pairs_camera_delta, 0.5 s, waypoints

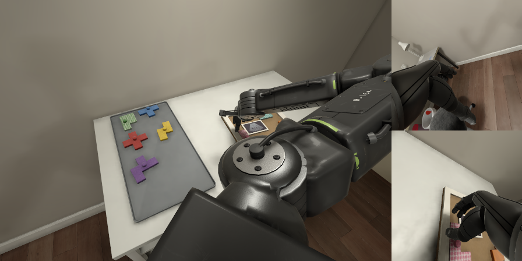R 156 -19 709, -1 70 72, 14 -71 69, 31, tips 12 18 104, 20 61 105, 4 61 105, -8 34 55, -18 33 50. L -402 453 -4, 0 69 72, 87 35 -33, 81, tips 13 10 103, 18 -89 104, 3 -90 105, -11 -90 102, -24 -88 86. Base. Head -61 46. Camera 1367, 0 -69 -72

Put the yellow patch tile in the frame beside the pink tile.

R: position x=-194 y=-33 z=+27 rotation rx=+0.5 ry=-25.8 rz=-27.7 grip=+1 thumb thumb_x=+0 thumb_y=+0 thumb_z=+0 index index_x=+0 index_y=+1 index_z=+0 middle middle_x=+1 middle_y=+1 middle_z=+0 ring ring_x=+0 ring_y=+0 ring_z=-1 little little_x=+0 little_y=+0 little_z=-1 | L: position x=+0 y=+0 z=+0 | base forward=+0 left=+0 turn_left=+0.0
